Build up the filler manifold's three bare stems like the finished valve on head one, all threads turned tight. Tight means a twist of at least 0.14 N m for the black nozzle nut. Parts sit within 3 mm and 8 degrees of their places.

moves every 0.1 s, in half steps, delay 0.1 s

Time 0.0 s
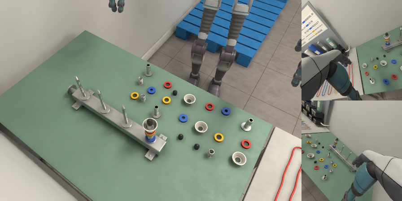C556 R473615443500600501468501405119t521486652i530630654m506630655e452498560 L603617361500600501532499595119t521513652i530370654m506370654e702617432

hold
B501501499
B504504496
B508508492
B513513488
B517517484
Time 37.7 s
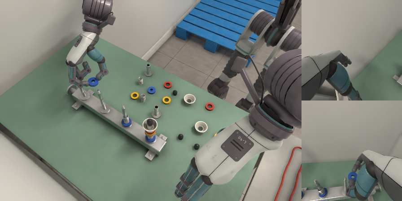C556 R447649368526589461417500445016t524533634i526582636m509556580e469579517 L528617284500600501575499566119t521513652i530370654m506370654e648618295

R513502483501500498500
R518504474e493500475
R519506470501500496500
R515512477
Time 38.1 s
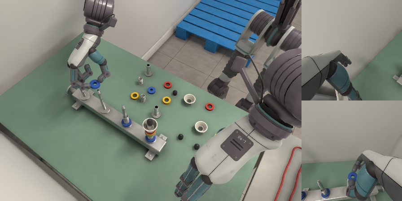C556 R449650365527588461417501445016t524533634i526582635m509556581e468579514 L528617284500600501575499566119t521513652i530370654m506370654e648618295

R507516490501500498500
R500520500501500498500
R499520502
R500524500501500498500
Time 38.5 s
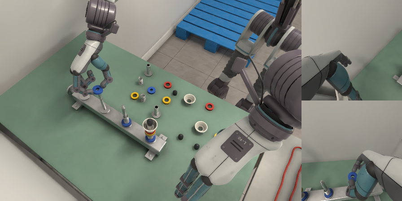C556 R451653362528588462417503445016t524533634i526582635m509556581e468581511 L528617284500600501575499566119t521513652i530370654m506370654e648618295

R501524498501500498500
R501532498501500496500
R500548500
R500564500501500498500e500520485
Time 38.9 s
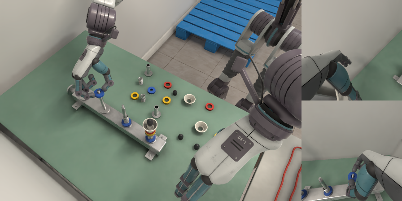C556 R451659362530588463417505445016t524532634i526582635m509556581e468583509 L528617284500600501575499566119t521513652i530370654m506370654e648618295

R498574499
R498574499
R500570500m500499501
R500552500t501502498
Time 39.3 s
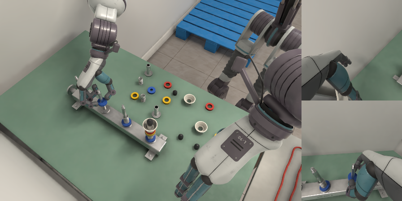C556 R451674362531588463417506445016t524532634i526581635m509556581e468589506 L528617284500600501575499566119t521513652i530370654m506370654e648618295

R500534500
R500522500502500501500t500501499i500498499
R500514500t499500500i500499500m500501499
R500508500500500500500t499499500i500501500
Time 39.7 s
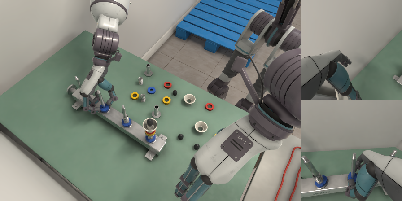C556 R451682362531588463417506445015t525532634i526582635m509555582e469594505 L528617284500600501575499566119t521513652i530370654m506370654e648618295

Rt499499500
Rt499498500i500502500
Ri500502500
Rt499494500i499506500m500499501
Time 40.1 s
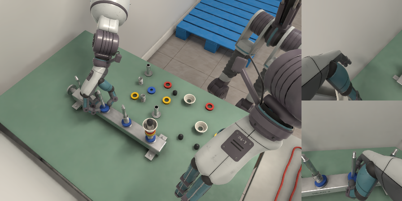C556 R451683362531588463417506445018t524531634i526583635m509556581e469594505 L528618284500600501575499566119t521513652i530370654m506370654e648618295

Rt500492501i499509500m500499506
Rt501494500i499507500m500500507
Rt501498500m500500508
R499490502t501501499m500500506
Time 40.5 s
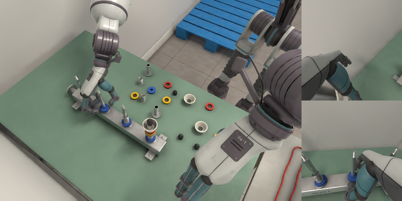C556 R451683362531588463417506445028t523524634i525590635m509554584e469594505 L528617284500600501575499566119t521513652i530370654m506370654e648618295

R497472503e496478505
R496446507m500500502e496464513
R495420511m500500502e495456524
R497406518500498500500t500503500i500496500m500500501e497452532
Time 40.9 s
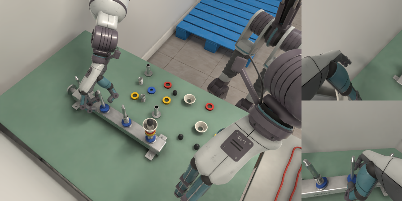C556 R450677363531588463417506445029t524524633i525592635m509555592e469590506 L528617284500600501575499566119t521513652i530370654m506370654e648617295

R501400519499496502500t499504500i500495500e500452535
R506394523499496502500t500505500i501495500e503450538
R514398525500496500500t500504500e505454539
R521410527500496500500t500499500i500499500e507462540
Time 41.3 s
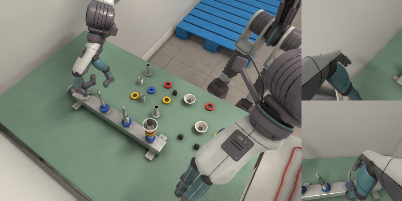C556 R451656367530588463418505443023t524528633i525587635m509555593e469580514 L528617284500600501575499566119t521513652i530370654m506370654e648617295

R528420527500496500500t500501499i500497499m500500498e509468540
R537434530500496500500t500499500i500499500m500499500e511474541
R547446532500496500500m500500501
R554462535499496502500t500502500i500497500m500500499
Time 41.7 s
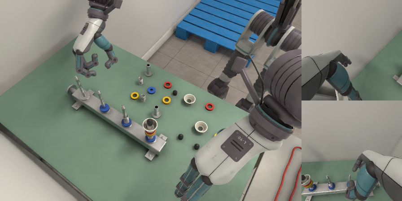C556 R457638373531588464419504441020t524529633i525585635m509554592e471573523 L528618284500600501575499566119t521513652i530370654m506370654e648617295

R562476537499496502500t500501500i500501500m500501500
R565498536500496500500t500501500i500499500
R559520532500496500500t500501500i500502500m500500501
R550542527500496500500e512506524
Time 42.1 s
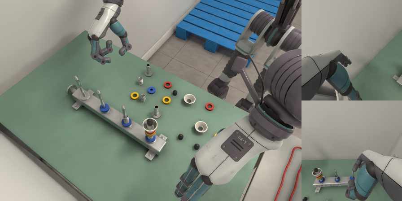C556 R469633381530588464420502439019t524530633i526584635m509555592e474572532 L528617284500600501575499566119t521513652i530370654m506370654e648617295

R541560523500496500500
R532576518500496500500
R525594514500496500500
R518602509500496500500
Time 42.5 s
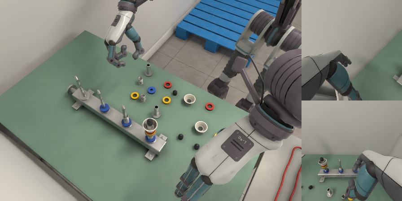C556 R479645386530588465422502437018t524531633i526585635m509555593e476575536 L528617284500600501575499566119t521513652i530370654m506370654e648617295

R511606505499496502500e500538487
R505604504498496501500e500538487
R504600501e499540483
R501584502500498500500
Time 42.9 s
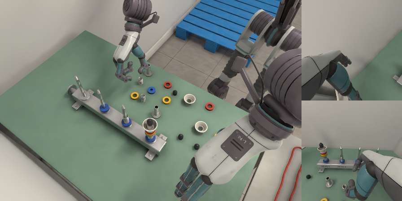C556 R482667388531588465424501435018t524531633i526585635m509555593e476583534 L528617284500600501575499566119t521513652i530370654m506370654e648617295

R500558500
R500534500499500502500
R500514500
hold
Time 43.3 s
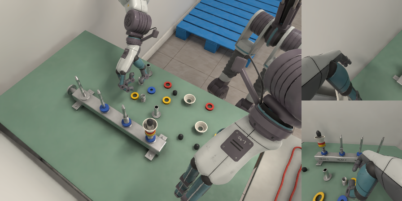C556 R482680388531588465425501434018t524531633i526585635m509555593e477590531 L528617284500600501575499566119t521513652i530370654m506370654e648617295

hold
R501500498
R509502492
R518506482t500501500i500499500
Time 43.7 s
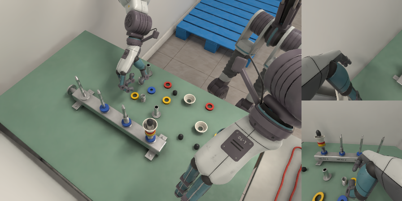C556 R482681388531588465425500434018t524531633i526585635m509555593e477590531 L528617284500600501575499566119t521513652i530370654m506370654e648617295

R524516474t500505500i500495500
R527528471
R519542478i501495500
R509550490i501495500e500528479
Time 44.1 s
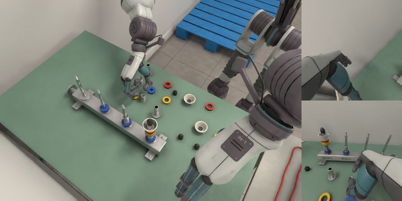C556 R487684383531588465425500434013t524535633i526582635m509555593e476595526 L528617284500600501575499566119t521513652i530370654m506370654e648617295

R502544499t500501500
R500532500t500502500i500496500
R500518500t500503500i500496500
Rt500503500i500496500
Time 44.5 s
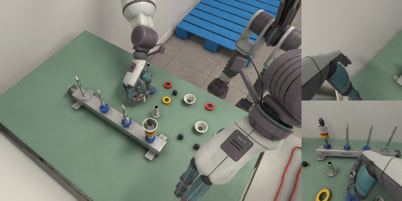C556 R488694382531588465425500434008t524537633i527576635m509555593e476600523 L528617284500600501575499566119t521513652i530370654m506370654e648618295

Rt500499500i500499500
Rt500502499i500498499m500500498
Rt500505497i501495497m500499496
Rt501506497
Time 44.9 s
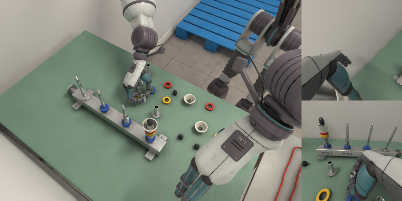C556 R488694382531588465425500434007t524538633i527575635m509555592e476601523 L528617284500600501575499566119t521513652i530370654m506370654e648618295

Rt501507498i501493498m500500496
Rm500500496
R500496500m500500496
R500484500i501494497m500500496
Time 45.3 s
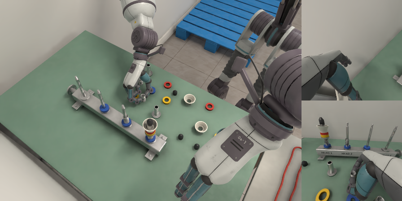C556 R488694382531588465425500434005t524539633i527574635m509554586e476601523 L528617284500600501575499566119t521513652i530370654m506370654e648618295

R498468499m500500496
R492442498
R485422496m500500496e489452509
R473410492e488442507
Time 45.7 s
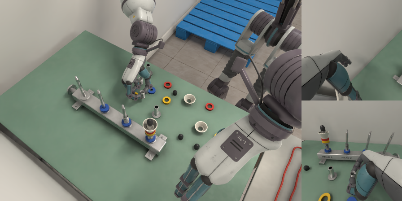C556 R487685381531588465425500434005t524539633i527574635m509554582e476597524 L528617284500600501575499566119t521513652i530370654m506370654e648618295

R464412487e489446503
R453416484m500502499e490450499
R443424481e489454495
R433428478e489456488
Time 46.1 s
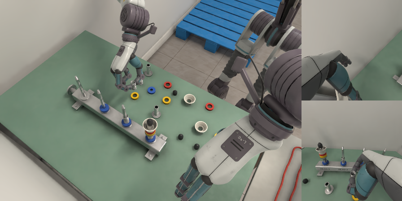C556 R480669379531588465425500434005t524539633i527574635m509555579e473586525 L528617284500600501575499566119t521513652i530370654m506370654e648617295

R426436476
R422440473
R422446475
R420456474
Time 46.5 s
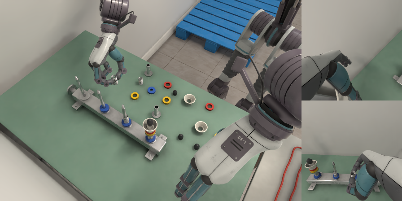C556 R464654374531588465425500434006t524539633i527574635m509556579e471577522 L528617284500600501575499566119t521513652i530370654m506370654e648617296

R424466476e488478469
R441480481e489482474
R458490488
R479498494
